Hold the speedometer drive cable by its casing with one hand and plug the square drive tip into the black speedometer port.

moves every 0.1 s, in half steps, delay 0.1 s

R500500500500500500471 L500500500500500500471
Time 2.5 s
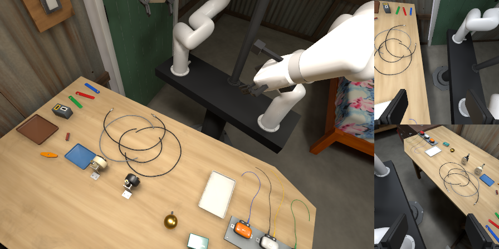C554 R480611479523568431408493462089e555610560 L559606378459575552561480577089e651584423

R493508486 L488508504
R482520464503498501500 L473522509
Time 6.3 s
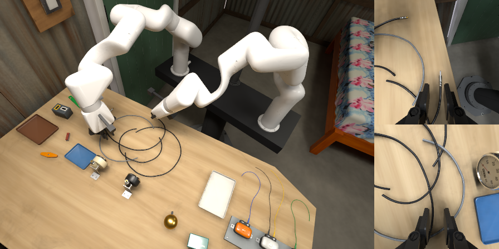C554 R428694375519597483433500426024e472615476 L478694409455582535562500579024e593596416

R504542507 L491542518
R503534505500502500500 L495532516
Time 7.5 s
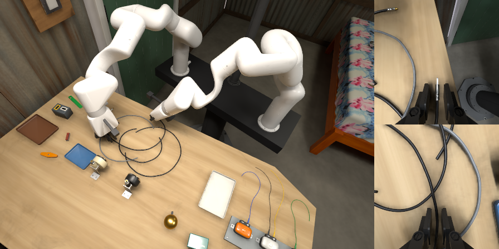C554 R430704378519597482432500427014e472615476 L476703413454582535561500579024e587600417

R499504498500500500500
R501504502
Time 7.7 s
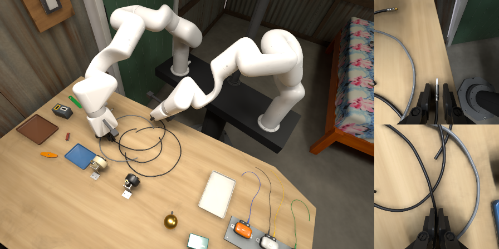C554 R429704377519597482432500427004e471616476 L476703414454582535561500579014e587600417

hold
hold
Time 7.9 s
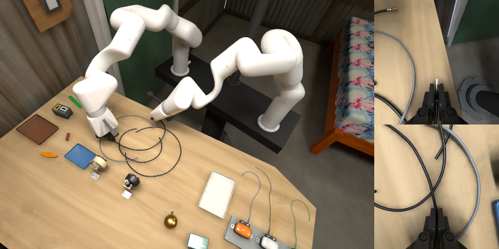C554 R429704377519597482432500427004e471615476 L476703414454582535561500579007e587600417

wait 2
R499488498499504498500 L500484491495504498500
R496472497498508496500 L500464482489508496500
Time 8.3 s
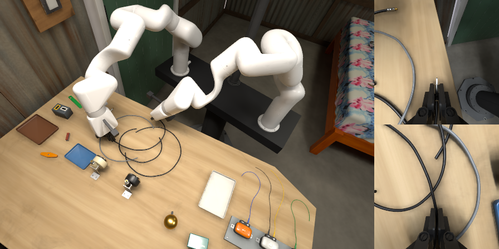C554 R429704377519597482432500427004e471615476 L476703414454582535561500579007e587600417

R493456495493514495500 L497442472480512496500
R489450492489520492500 L499440467472518494500
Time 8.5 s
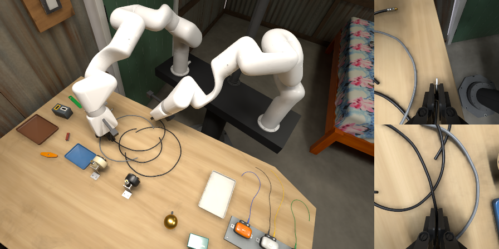C554 R429703377520596481430501429004e471615476 L476701412456583534563502577006e589599418

R489458496490524489500 L502444463467522492500
R488458495490524489500 L502446454464522491500
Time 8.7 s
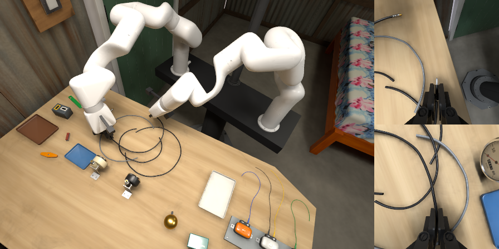C554 R428697377520595477425500433004e471613478 L476695409459587528568508573006e590598419

R488458495489524492500 L503450449465522493500
R489462496489524492500 L503454445465522493500
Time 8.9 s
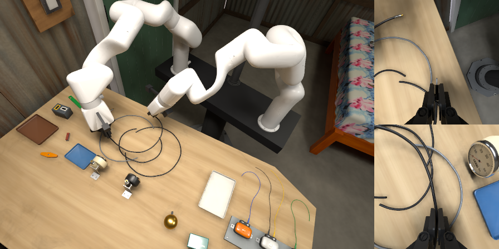C554 R427693376522593472420501440004e471611480 L476689405464591521573514566006e592597420

R491468500490524489500 L504458437467522492500
R492468502490524489500 L503460434467522492500
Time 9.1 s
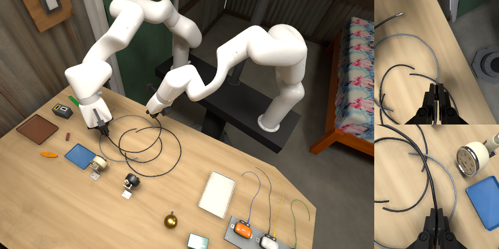C554 R426689376522592467415501447004e472609482 L476685399467594512579520558006e593596420

R492468506488526490500 L502464428464522491500
R497472508488524490500 L500470424464522491500
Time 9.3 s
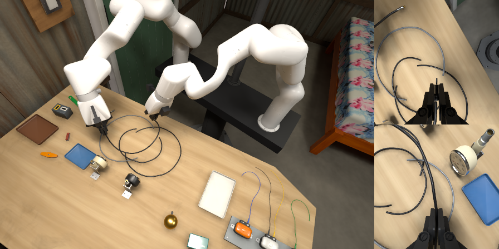C554 R425686376522590462411503454004e472607483 L477681393470595504583524550006e593596420

R499478512490524489500 L497472419465522493500e486510503
R500478513491524491500 L494474413465522493500
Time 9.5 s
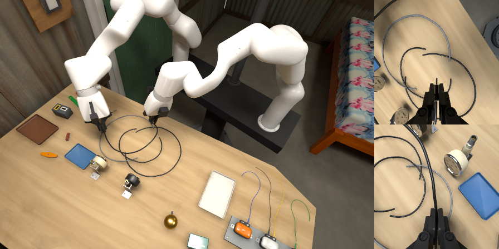C554 R425683377522587456408504462004e473604486 L477678385473596494588527540006e592596420

R508478512489526492500 L492478412465522493500
R514480511489524492500 L485478413465522493500
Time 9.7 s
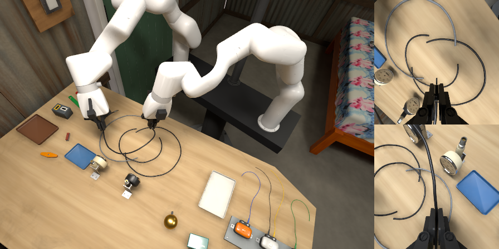C554 R425681378520584451404506472004e475600490 L476674375475595483592529527006e590598420

R516484510490526489500 L485484411465522493500
R519486506490524489500 L481486413465522493500
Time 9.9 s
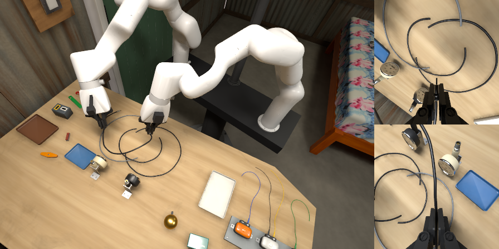C554 R426679379519582446403508479004e477598493 L475672366476593474594529517006e587600419

R524488499490524489500 L478488417465522493500
R526490494489524492500 L476490420465520493500
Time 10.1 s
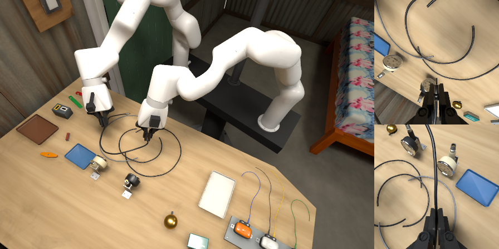C554 R427678380517580442402511486004e478596494 L474671360476591467596528508006e586601418

R522492491489524492500 L474492426466522495500
R522494487489524492500 L476496429466522495500
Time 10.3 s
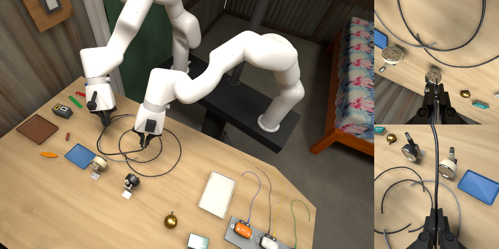C554 R430677379515577438401514494004e480595495 L471670351476588458597525498006e583604417

R518496482491524491500 L476498429463522494500
R518498478490524489500 L475500437465522493500e476530501
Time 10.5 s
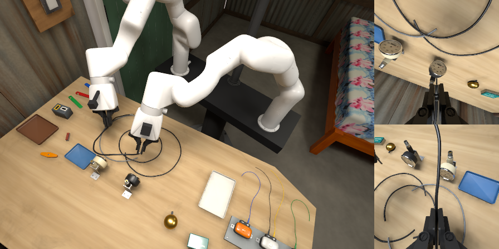C554 R432676378512574434401517501004e482594496 L469670344475583450597522488006e581607416

R512498474490526489500 L474504444465524493500
R507500474489526492500 L477504445466522495500
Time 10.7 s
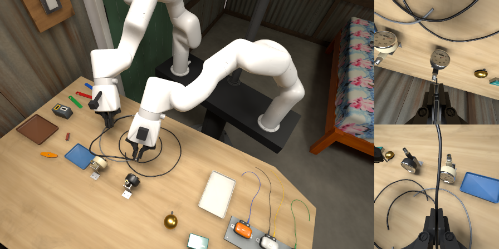C554 R434676376509572431403521509004e482593496 L467670337473577442596517478006e578610415

R505502470489524492500 L478504446464522496500
R500504473489524492500 L478508453466522495500
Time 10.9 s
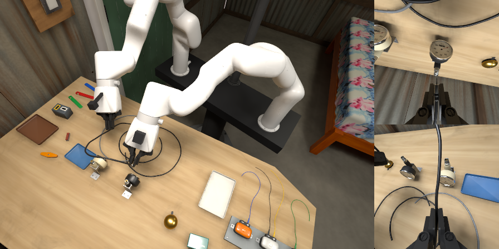C554 R435675373505569428404525517004e483594495 L465670332470571436594512469006e576613415

R496504475492520493500 L481508462470520495500
R497502481495514494500 L487506475480514496500
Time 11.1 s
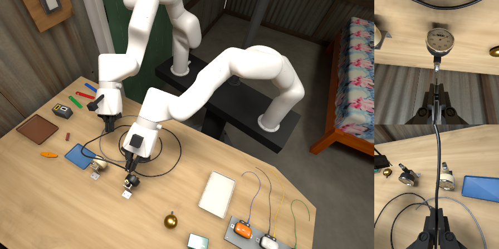C554 R435676370500566425408529525004e482595493 L462671326466562429591504459006e573617414

R497500490496508497500 L494502487488508499500
hold
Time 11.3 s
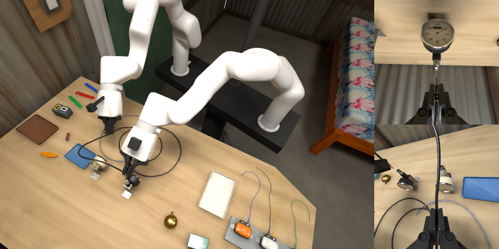C554 R435676369499565424409531528004e481596492 L461671324464559428590501456006e573618414

hold
R500502500
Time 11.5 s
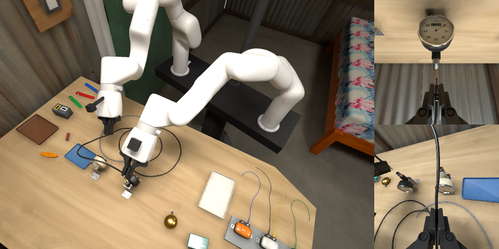C554 R434676368498564423410531529004e481596492 L461671323463557427589500455006e572618414

hold
hold
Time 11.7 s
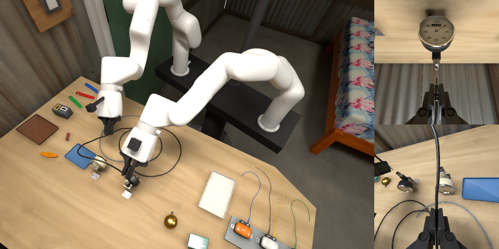C554 R434676368498564423409531529004e481596492 L461671323463557427589500455006e572619414

hold
L499504498
L497510499
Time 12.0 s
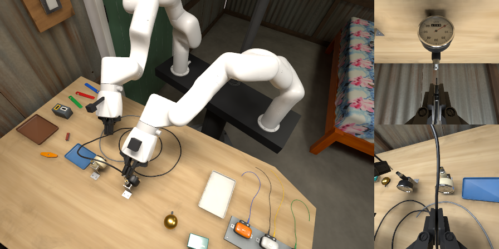C554 R434676368498564423409531529004e481596492 L461671323463557427589500455006e572619414

L497514499
L498514501
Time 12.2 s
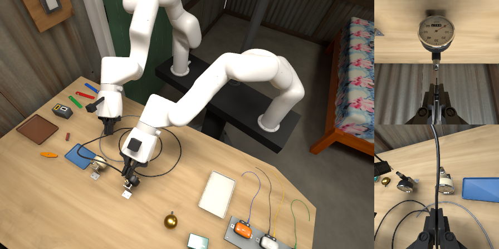C554 R434676368498564423409531529004e481596492 L461672323463557427589500455006e572619414

L500512500
L500512500
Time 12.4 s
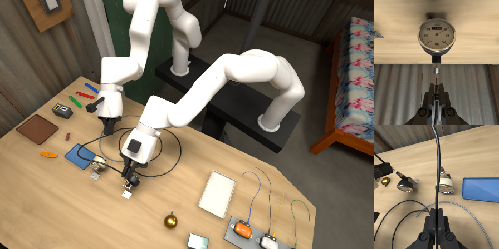C554 R434676368498564423409531529004e481596492 L460674323463557427589500455006e572620414

L500514500
L500514500
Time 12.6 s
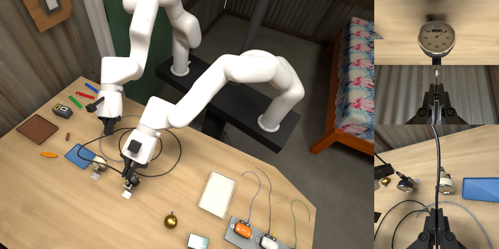C554 R434676368498564423409531529004e481596492 L460675323463557427589500455006e571620414

L502512499
L503514501
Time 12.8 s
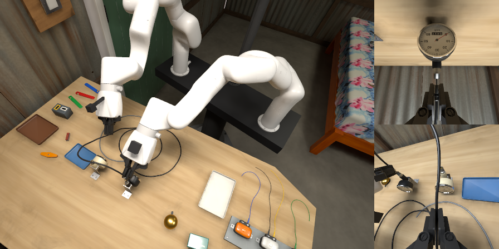C554 R434676368498564423409531529004e481596492 L460676323463557427589500455006e571621414

L503512501
L503516501
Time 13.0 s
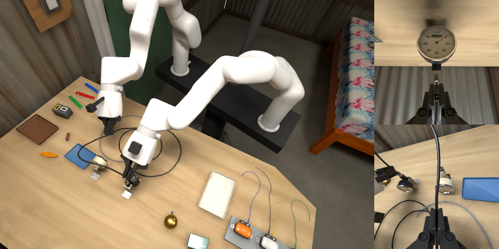C554 R434676368498564423409531529004e481596492 L461677323463557427589500455007e571621414

hold
hold
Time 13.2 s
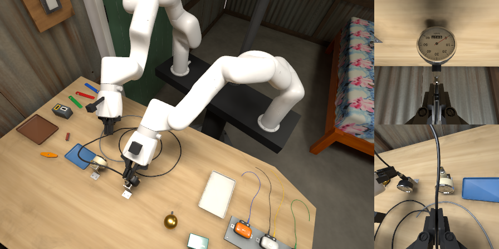C554 R434676368498564423409531529004e481596492 L461678323462557427589500455006e571621415

hold
hold
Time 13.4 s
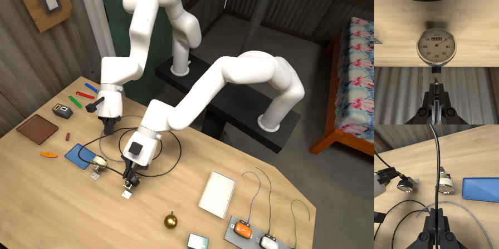C554 R434676368498564423409531529004e481596492 L461678323462557427589500455006e571621415

L503510501503498496500
L503514501
L503518501
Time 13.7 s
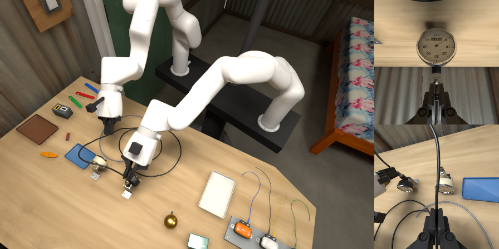C554 R434676368498564423409531529004e481596492 L461678323463557427589500455006e571622415

L504522500
L505524502503500496500
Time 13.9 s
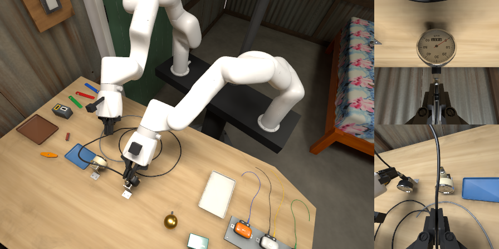C554 R434676368498564423409531529004e481596492 L461679323463557427589500455006e571622415

L505526502
L504528500
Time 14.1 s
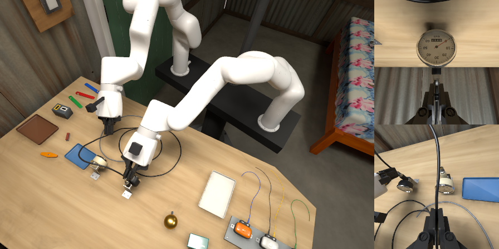C554 R434676368498564423409531529004e481596492 L461679323463557427589500455007e570622415

L504526500
hold
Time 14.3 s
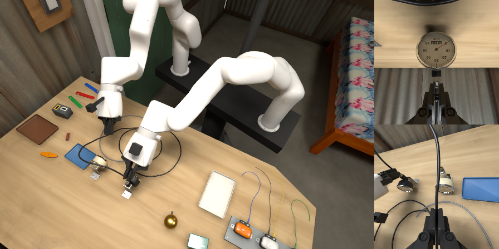C554 R434676368498564423409531529004e481596492 L461680323463557427589500455006e570622415

hold
L503518501
L502512499501500497500
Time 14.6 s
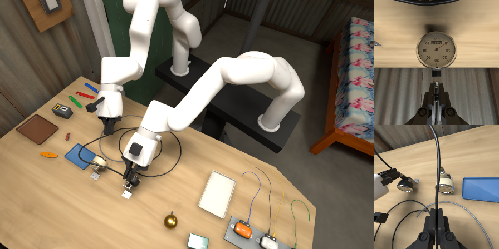C554 R434676368498564423409531529004e481596492 L461680323463557427589500455006e570622415

L502504499502500499500
L499498498501500502500
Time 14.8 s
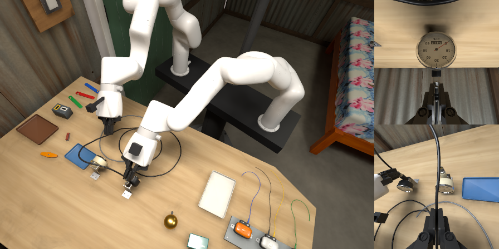C554 R434676368498564423409531529004e481596492 L461680323463557426589499455006e570622415

hold
hold
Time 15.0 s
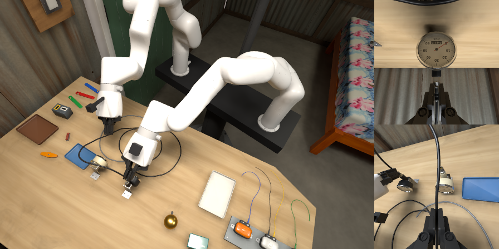C554 R434676368498564423409531529004e481596492 L461680323463557427589500455006e570622414

R500518500 L499498498500500500528
R500540500
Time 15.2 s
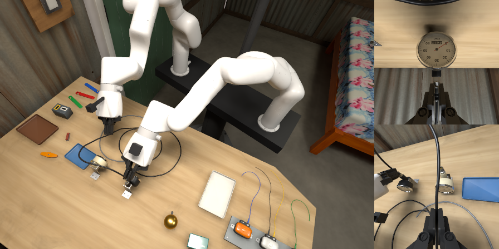C554 R434676368498564423409531529004e481596492 L461680323463557427589500455006e570622414

R500562500
R500564500 L501498502
